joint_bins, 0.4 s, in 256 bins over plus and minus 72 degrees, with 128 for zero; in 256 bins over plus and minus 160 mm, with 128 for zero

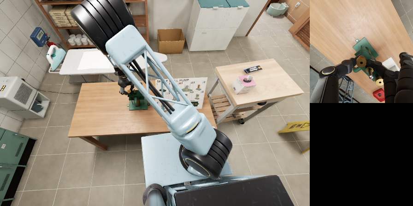R joints -44 48 -20 107 30 30 52, 617 309 1038, 0 0 -100, 67 -74 0, 26, tips 0 -26 175, 30 111 168, 0 23 178, -30 111 167. Torso joints 748. Base. Camera 6 194 1882, 49 -7 -87, -15 -99 0

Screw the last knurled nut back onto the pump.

138 126 140 128 111 125 91 50 128 125 128 128 128 128 128 132 129 128 129 127 128 128 128 128
